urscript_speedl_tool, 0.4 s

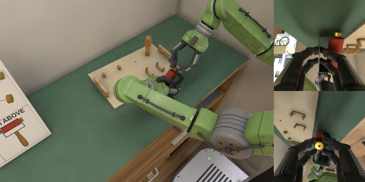R 166 597 572, -48 81 -33, 75 19 -64, 15, tips 19 -15 147, 18 16 147, -18 16 147, -18 -15 147. L 148 650 507, 66 57 48, -58 -1 81, 0, tips 18 5 146, 18 -7 145, -18 -7 146, -18 5 146. Base. Camera 712, 1 80 60, 100 -1 0

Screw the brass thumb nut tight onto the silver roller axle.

speedl(in_tool([0.000, 0.000, 0.005, 0.00, 0.00, -1.39]), a=5) # right
rq_move(246) # right
set_thumb([0.000, 0.015, 0.000]) # right
set_index([0.000, -0.014, 0.000]) # right
set_middle([0.000, -0.016, 0.000]) # right
set_ring([0.000, 0.014, -0.001]) # right
speedl(in_tool([0.000, 0.000, 0.000, 0.00, 0.00, 0.00]), a=5) # left
rq_move(255) # left
set_thumb([0.000, 0.000, 0.000]) # left
set_index([0.000, 0.000, 0.000]) # left
set_middle([0.000, 0.000, 0.000]) # left
set_ring([0.000, 0.000, 0.000]) # left
set_base([0.000, 0.000, 0.000])
